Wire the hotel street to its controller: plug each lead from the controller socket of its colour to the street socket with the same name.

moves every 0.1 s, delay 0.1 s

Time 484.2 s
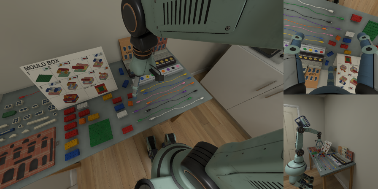C560 R502584316500600500401500488142t500418647i571541647m429541647e555501249

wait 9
R502498500500501500500t500501500i499500500m501500500
R514487502500504500500t500512500i490494500m510494500
R528473503500508500500
R539464503500513500500t500510499i491495499m509495499
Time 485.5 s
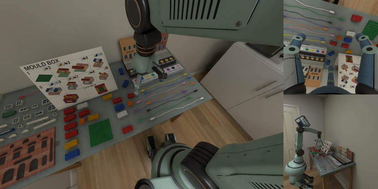C560 R506580316500600500400500493133t500425647i565537647m435537647e556501248

R543461502500517500500t500507499i491495499m509495499
R543459500499520499500t500506500i490495500m510495500
R542460497499520499500t500505500i490494500m510494500
R543465495500518499500t500506500i489494500m511494500
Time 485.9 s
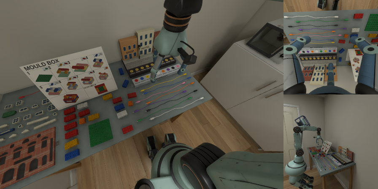C560 R524563317499600500402499518109t500435647i553531647m447531647e559501238

R543472492500515499500t500507500i490494500m510494500
R538483491499511499500t500508500i490494500m510494500
R529493493499507499500t500508500i490494496m510494496
R516498497t500509500i490494492m510494492
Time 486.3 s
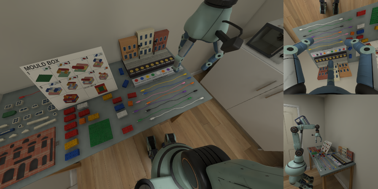C560 R541553314499600500407499537084t500444647i541524646m459524646e556501229

R505498499500501499500t500509500i488493487m512493487
Rt500511497i490494490m510494490
R500499500t500512493i490494494m510494494
Rt500512489i491495498m509495498
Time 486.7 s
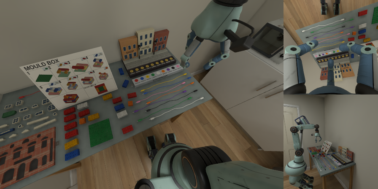C560 R543552313500600500408500539054t500457645i527515634m473515634e555501228

Rt500512489i495497499m505497499
Rt500510493i495497500m505497500
Rt500508497
Rt500506499i497498500m503498500
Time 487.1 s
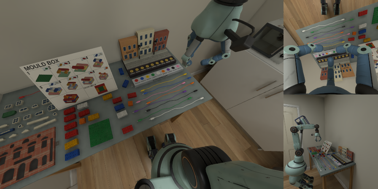C560 R543552313500600500408500539033t500471633i519511633m481511633e555501228

Rt500505500
Rt500504500
R500499500t500504499i498499498m502499498e500506501
Rt500506497i493496496m507496496e500511502
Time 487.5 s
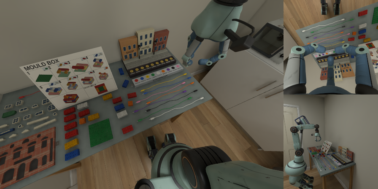C560 R543552313500600500408500539025t500478633i517510633m483510633e555501228

Rt500501499i498499499m502499499e500515503
Rt500500501i502501501m498501501e500515503
Ri504502502m496502502e500517504
Re500518505
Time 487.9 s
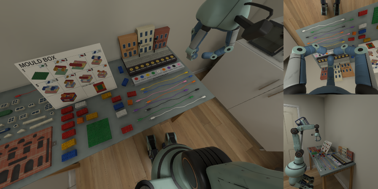C560 R544545312500600500408500539021t500480632i515509631m485509631e555500228

R500500500e500518505
Re500516505
R500501500e500512504
Re500508503
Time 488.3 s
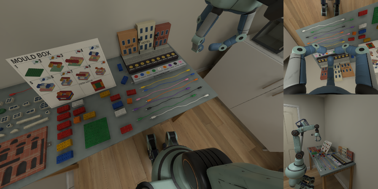C560 R544538311500600500408500539023t500480632i517510632m483510632e555500229

hold
hold
hold
hold
hold
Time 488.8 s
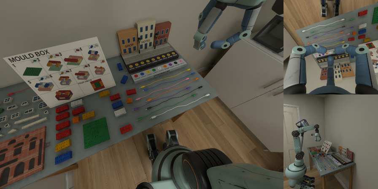C560 R544536311500600500408500539023t500480633i517510632m483510632e555501229

B500499501
B502495507
B504488516
B506480525
B507474532
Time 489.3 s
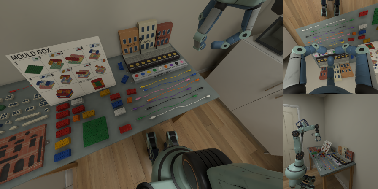C560 R544536311500600500408500539023t500480632i517510632m483510632e555500229

B509470537
B510468540
B511467542
B510468541
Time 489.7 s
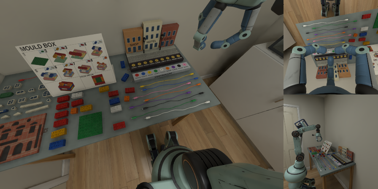C560 R544536311500600500408500539023t500480632i517510632m483510632e553501228

B509471537
B508475532
B506480526
B504487517
